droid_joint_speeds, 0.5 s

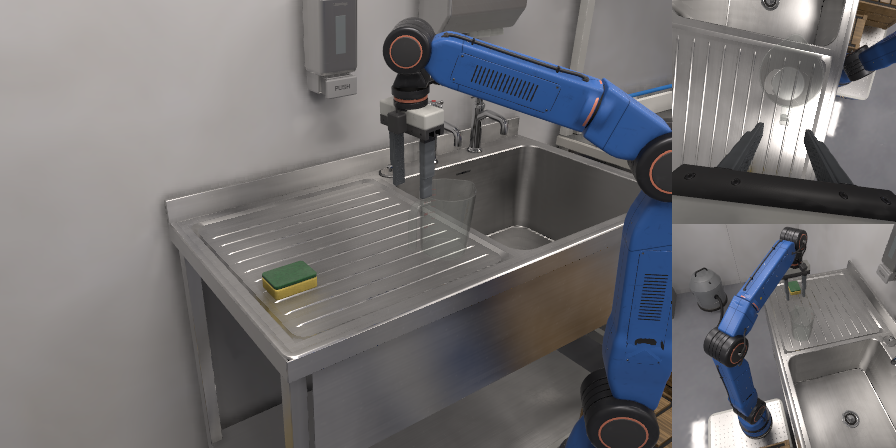R joints 46 -2 76 -4 109 130, 581 -420 1077, -8 -1 -100, -5 100 0, 70. Camera 1291 434 1550, -47 -76 -45, -85 53 -1

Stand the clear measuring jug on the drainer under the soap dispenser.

[0.02, -0.07, 0.31, 0.00, -0.24, 0.00, 0.45]
